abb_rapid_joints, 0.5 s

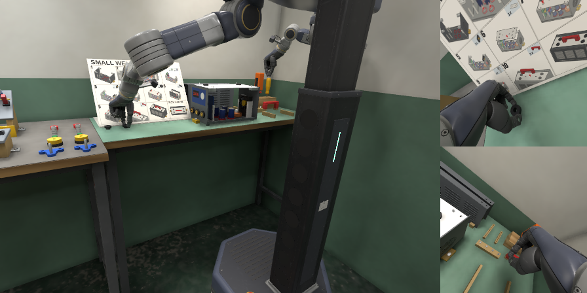R joints 78 83 -78 114 68 -74 36, 463 -306 1048, 0 0 -100, 100 0 0, 0, tips 12 40 123, 18 50 125, 7 44 65, -10 42 58, -22 41 53. L joints 90 67 -104 87 51 -41 27, 470 468 839, 1 0 -100, -97 -25 -1, 11, tips 15 -28 124, 15 -65 125, 7 -44 72, -10 -40 63, -21 -39 57. Torso joints 602. Base. Camera -550 689 1104, 78 -53 -34, -55 -83 5
T_ROB_R: MoveAbsJ [78.3,83.0,-77.6,114.2,67.6,-73.6,35.8], vmax, fine, tool0;
T_ROB_R: g_MoveTo 0.0;
T_ROB_R: Set_thumb [11.5,40.4,123.0];
T_ROB_R: Set_index [17.6,50.2,124.9];
T_ROB_R: Set_middle [6.7,44.2,65.4];
T_ROB_R: Set_ring [-9.8,42.1,58.2];
T_ROB_R: Set_little [-21.6,40.6,52.8];
T_ROB_L: MoveAbsJ [89.7,67.3,-104.1,87.2,51.0,-41.0,26.7], vmax, fine, tool0;
T_ROB_L: g_MoveTo 10.6;
T_ROB_L: Set_thumb [15.0,-28.5,124.0];
T_ROB_L: Set_index [15.0,-64.5,125.0];
T_ROB_L: Set_middle [6.5,-43.5,71.9];
T_ROB_L: Set_ring [-9.7,-40.3,63.2];
T_ROB_L: Set_little [-21.5,-39.4,57.4];
Set_torso [602.1];
Set_base [0.0,0.0,0.0];

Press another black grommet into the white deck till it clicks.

T_ROB_R: MoveAbsJ [79.8,82.1,-79.0,113.6,67.0,-71.9,34.0], vmax, fine, tool0;
T_ROB_R: Set_thumb [14.7,42.3,122.1];
T_ROB_R: Set_index [18.0,47.6,124.7];
T_ROB_R: Set_middle [6.7,44.0,68.2];
T_ROB_R: Set_ring [-9.9,41.3,59.6];
T_ROB_R: Set_little [-20.6,40.5,54.7];
T_ROB_L: MoveAbsJ [90.1,69.4,-102.5,91.5,51.7,-44.4,28.2], vmax, fine, tool0;
T_ROB_L: g_MoveTo 0.0;
T_ROB_L: Set_thumb [16.1,-42.7,120.5];
T_ROB_L: Set_index [17.0,-50.7,121.2];
T_ROB_L: Set_middle [6.6,-43.6,67.2];
T_ROB_L: Set_ring [-9.7,-40.3,58.6];
T_ROB_L: Set_little [-20.0,-39.4,54.6];
Set_torso [600.4];
Set_base [0.0,-0.1,0.0];
